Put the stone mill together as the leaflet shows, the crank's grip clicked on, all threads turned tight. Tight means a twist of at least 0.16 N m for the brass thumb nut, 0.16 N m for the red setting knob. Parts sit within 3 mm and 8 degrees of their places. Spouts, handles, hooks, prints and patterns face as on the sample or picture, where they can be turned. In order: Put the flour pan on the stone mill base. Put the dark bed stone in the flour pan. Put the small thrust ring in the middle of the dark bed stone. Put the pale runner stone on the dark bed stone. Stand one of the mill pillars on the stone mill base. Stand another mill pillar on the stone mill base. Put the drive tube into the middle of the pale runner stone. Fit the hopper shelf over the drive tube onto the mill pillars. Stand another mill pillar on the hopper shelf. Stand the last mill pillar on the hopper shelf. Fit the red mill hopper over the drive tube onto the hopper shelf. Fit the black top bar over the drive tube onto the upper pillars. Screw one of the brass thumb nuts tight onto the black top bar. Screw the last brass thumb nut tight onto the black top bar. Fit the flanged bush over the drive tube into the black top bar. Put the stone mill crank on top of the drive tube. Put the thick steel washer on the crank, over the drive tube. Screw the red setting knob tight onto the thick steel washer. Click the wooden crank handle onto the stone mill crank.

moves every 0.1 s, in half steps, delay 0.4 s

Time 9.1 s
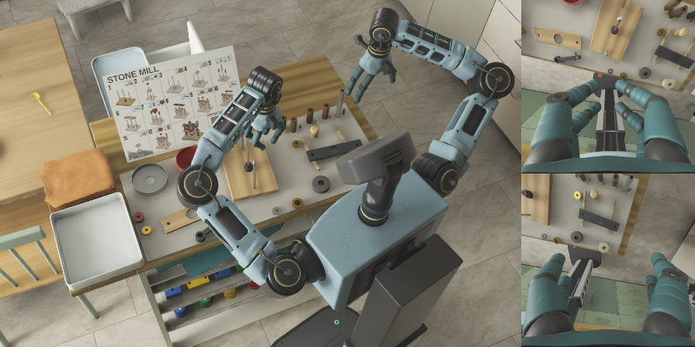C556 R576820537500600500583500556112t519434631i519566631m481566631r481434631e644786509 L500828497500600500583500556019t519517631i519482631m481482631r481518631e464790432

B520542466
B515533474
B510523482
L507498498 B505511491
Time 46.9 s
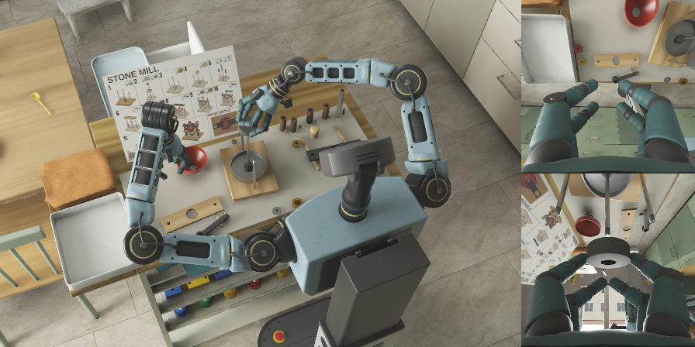C556 R488844522437573476535500407052t519467631i519534631m481511626r481489626e596791512 L439837478500600500592500539026t518522631i519479631m481478631r481521631e432816410

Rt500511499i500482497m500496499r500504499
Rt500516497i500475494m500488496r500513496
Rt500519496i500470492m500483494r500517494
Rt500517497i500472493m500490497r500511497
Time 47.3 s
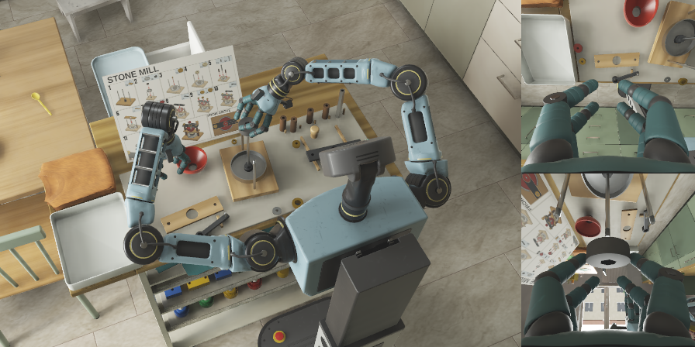C556 R488844522437573476536500407053t519466631i519535631m481523630r481477630e596791513 L438837478500600500592500539026t518522631i519479631m481478631r481521631e432816410

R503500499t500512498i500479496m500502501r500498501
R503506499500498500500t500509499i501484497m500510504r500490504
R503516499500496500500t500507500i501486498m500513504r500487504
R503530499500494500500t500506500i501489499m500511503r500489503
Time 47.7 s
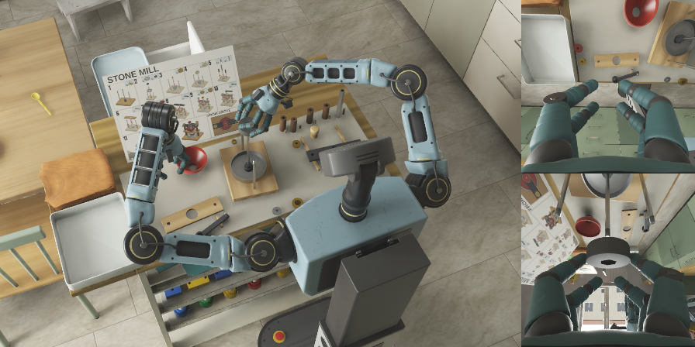C556 R488844522437573476536500407051t519467631i519534631m481511626r481489626e596791513 L438837478500600500592500539026t518522631i519479631m481478631r481521631e432816410

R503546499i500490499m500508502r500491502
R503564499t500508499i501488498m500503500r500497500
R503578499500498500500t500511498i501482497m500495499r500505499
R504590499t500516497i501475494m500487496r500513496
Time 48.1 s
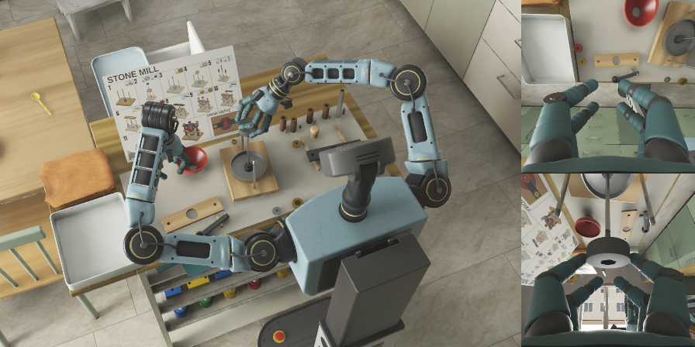C556 R488846522437573475537500407053t519466631i519534631m481519629r481481629e595792514 L438837478500600500592500539026t518522631i519479631m481478631r481521631e432816410

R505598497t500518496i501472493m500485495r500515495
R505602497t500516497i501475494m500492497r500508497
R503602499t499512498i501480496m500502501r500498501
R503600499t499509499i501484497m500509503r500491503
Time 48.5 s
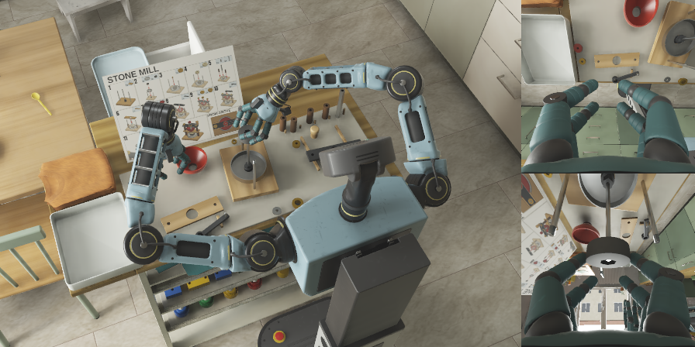C556 R488857522438573474539500408052t519466631i519535631m481522630r481479630e594798517 L438837478500600500592500539026t518522631i519479631m481478631r481521631e432816410

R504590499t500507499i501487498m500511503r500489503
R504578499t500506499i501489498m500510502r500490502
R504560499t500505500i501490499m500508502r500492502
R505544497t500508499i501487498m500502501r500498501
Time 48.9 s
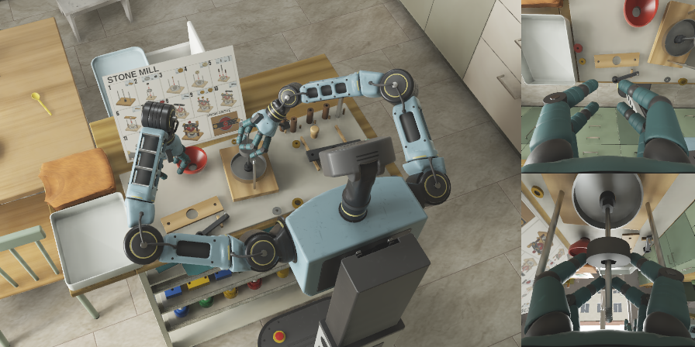C556 R488875522438573473539499408052t519467631i519535631m481513627r481487627e591807521 L438837478500600500592500539026t518522631i519479631m481478631r481521631e432816410

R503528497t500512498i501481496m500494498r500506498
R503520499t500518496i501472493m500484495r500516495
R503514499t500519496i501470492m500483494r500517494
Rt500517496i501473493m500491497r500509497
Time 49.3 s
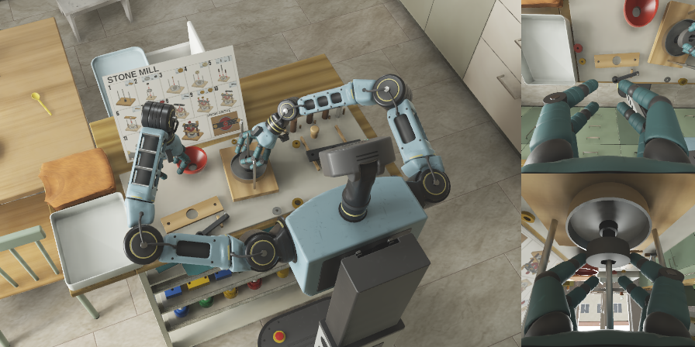C556 R488889522438573473539499408053t518465631i519535631m481524630r481476630e589814522 L438837478500600500592500539026t518522631i519479631m481478631r481521631e432816410

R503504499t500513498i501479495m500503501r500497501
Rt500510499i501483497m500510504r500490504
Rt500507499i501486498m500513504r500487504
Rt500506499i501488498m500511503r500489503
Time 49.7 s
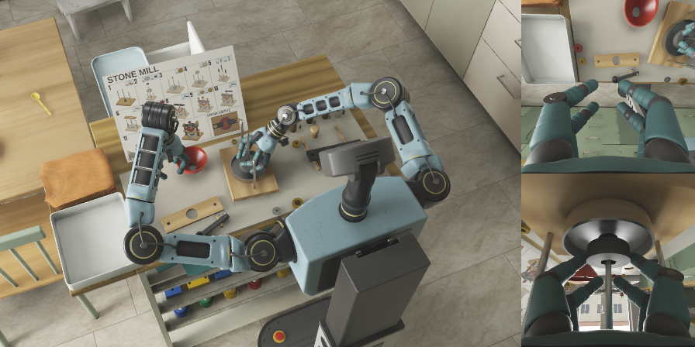C556 R488892522438573473539500408051t519467631i519534631m481513627r481488627e589816523 L438837478500600500592500539026t518522631i519479631m481478631r481521631e432816410

Ri500490499m500509502r500491502
Rt500507499i500488498m500503500r500497500
Rt500504500i500494499m500499500r500501500
Rt500500501i500499500m500497499r500503499
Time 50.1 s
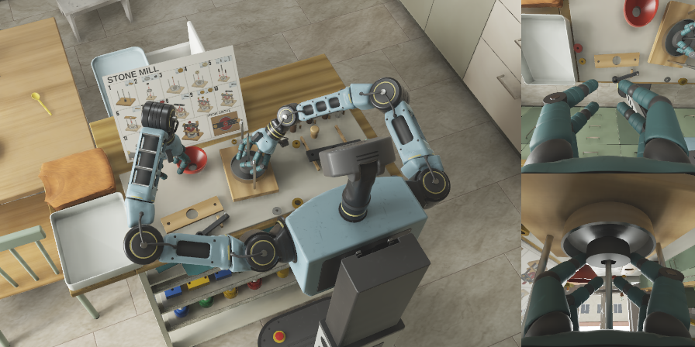C556 R488893522438574473539500408052t519466631i519535631m481519629r481481629e589816523 L438837478500600500592500539026t518522631i519479631m481478631r481521631e432816410

Rt500498500i500502500m500499500r500501500
Rt500496500i500504500m500503500r500497500
Rt500490499i500510500m500516501r500484501
Rt500489499i500512499m500520501r500480501
Rt500495500i500506500m500517501r500482501
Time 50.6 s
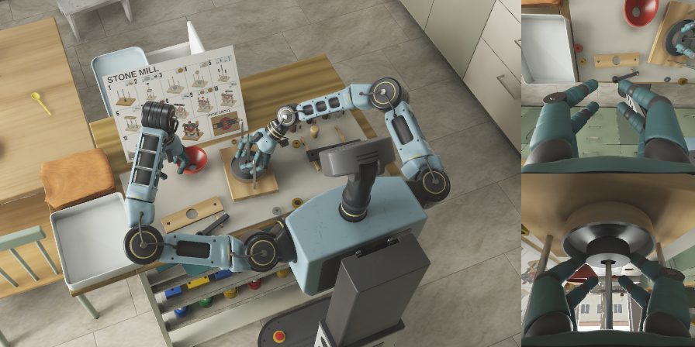C556 R488893522438574473539500408055t519464632i519536631m481522630r481478629e589816523 L438837478500600500592500539026t518522631i519479631m481478631r481521631e432816410

Ri500501500
Rm500505500
hold
hold
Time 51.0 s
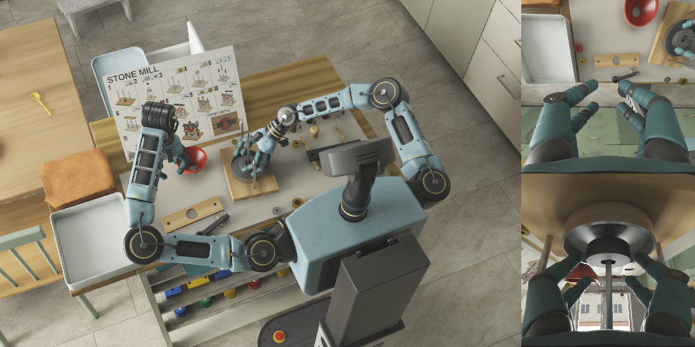C556 R488893522438574473539500408074t519455631i519545631m481537631r481464631e589816523 L438837478500600500592500539026t518522631i519479631m481478631r481521631e432816410

hold
R506494500r500499500 L507500504500494500500
R510490501 L512502514500484500500
R525482508 L520506531498468499500
R540476514 L527510548498454499500
R564470522501494498500e547474504 L537514564498438499500
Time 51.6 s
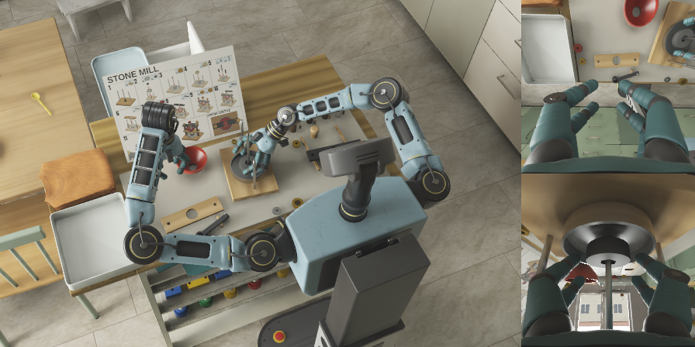C556 R488893522438574473539500408073t519456631i519545631m481544631r481457631e589816523 L438837478500600500592500539026t518522631i519479631m481478631r481521631e432816410

R585466529504486495500e560472504 L542516574499428497500
R604458530507474490500 L545518579499422497500
R616450530511464485500 L544518581499422497500
R624442526512454481500 L544516581499422497500
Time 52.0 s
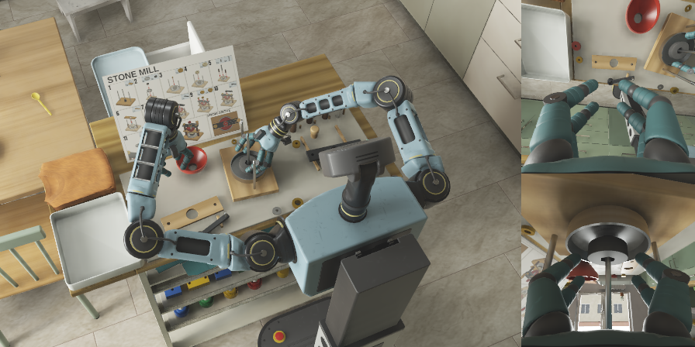C556 R492890524438574474539500408073t519456631i519544631m481544631r481456631e594813523 L441839484501600499583500556026t518522631i519479631m481478631r481521631e432814417

R630436526515446479500e563478492 L544518581499420496500e527478569
R633434524517442478500e562482490 L544518581501420496500
R634434527519440479500 L542518580501420496500
R635434525521440479500e559488487 L542516580503420499500
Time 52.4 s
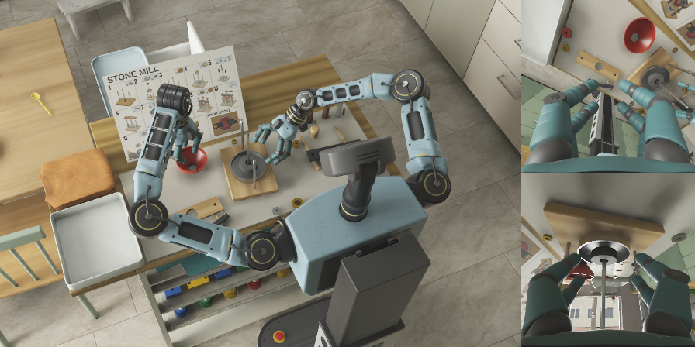C556 R509883529446578469552501415072t519456631i519544631m481544631r481456631e607807523 L448842498503600498550500587026t518522631i519479631m481478631r481521631e435810429

R633432524522440482500 L542518580503420499500
R635434525524442484500 L542518580503420497500
R635434525524442484500 L544516581503420497500
R635434523525442487500 L545516579503420497500
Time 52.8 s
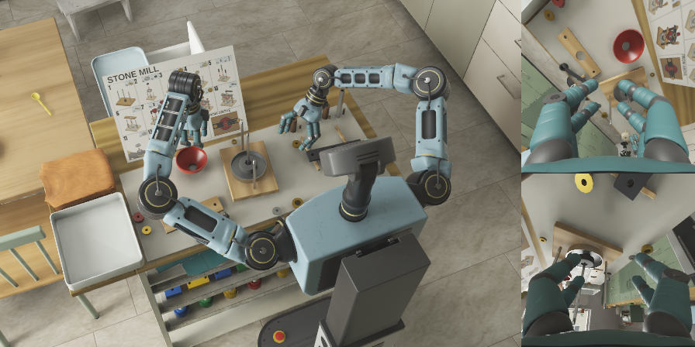C556 R532872534467587463577502437072t519456631i519544631m481544631r481456631e618803521 L455845512506600499504501600026t518522631i519479631m481478631r481521631e440807440

R634432521526440489500e568484463 L543518578503420497500
R634432521527440494500e573492460 L543518578505420497500
R634432521526442496500e577500455 L542518580505420497500
R635434523528442498500 L542516580504420499500
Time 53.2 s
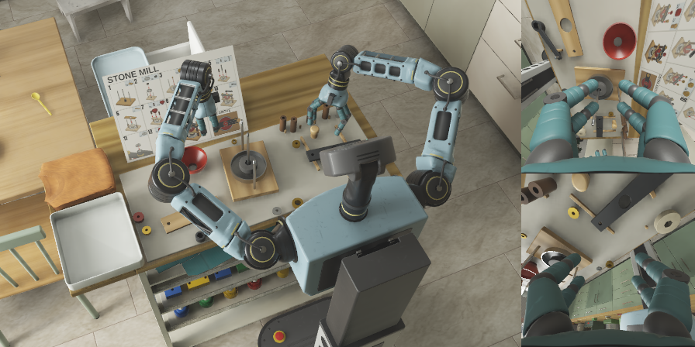C556 R555861538487594469594502466072t519456631i519544631m481544631r481456631e630801516 L463848527507600502458501591026t518522631i519479631m481478631r481521631e447806452

R633436523528442498500 L542520580504420499500
R624440520525446499500 L541526576504424499500
R610448517521452500500 L537536568506430500500
R582458511516464501500 L527560554504444499500
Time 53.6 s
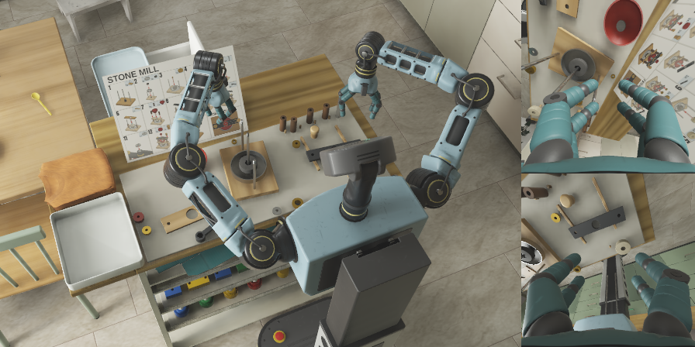C556 R578850543497598482600503500072t519456631i519544631m481544631r481456631e645801508 L470851541506600507421501561026t518522631i519479631m481478631r481521631e457807463

R555472506511476499500 L517586539504460499500
R527484502507486498500 L508614521504478499500
L500634508504490501500
L498636499
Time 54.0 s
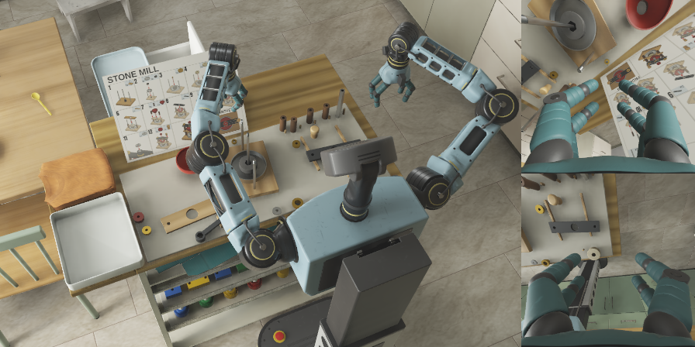C556 R597841547499600495596502528072t519456631i519544631m481544631r481456631e655806502 L476855553503599510403500526026t518522631i519479631m481478631r481521631e467810471

L499624496
R501498496 L499592496
L499562496
L499532496
